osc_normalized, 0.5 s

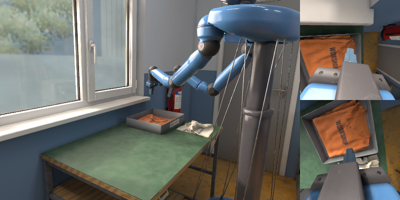R 611 5 242, 22 16 -96, 25 -96 -10, 0. L 766 79 248, 39 -22 -89, 9 -96 28, 0. Base. Camera -673 1166 546, 79 -59 -20, -59 -80 2

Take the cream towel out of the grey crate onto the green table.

[-0.088, -0.155, -0.092, -0.096, -0.028, 0.243, 0.36, -0.215, -0.018, -0.063, 0.196, 0.071, -0.228, 0.36, 0.000, 0.000, 0.000]
